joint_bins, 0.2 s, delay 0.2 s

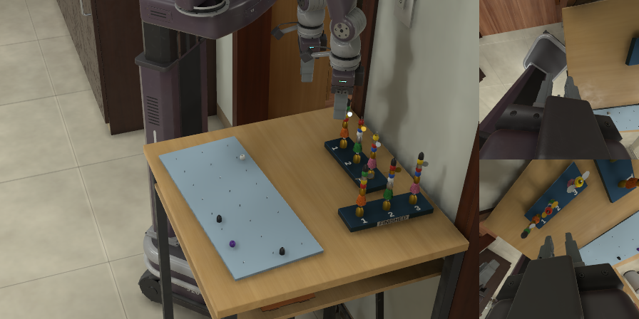R joints 1 30 35 93 2 20 -22, 431 -194 972, 1 1 -100, 33 -94 -1, 26. L joints -40 20 62 96 4 2 65, 256 24 907, -1 0 -100, 48 -88 -1, 26. Torso joints 843. Camera 889 -1619 1937, -36 71 -60, 89 46 1

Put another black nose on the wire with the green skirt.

151 143 125 114 128 131 104 60 128 128 128 128 128 128 128 72 128
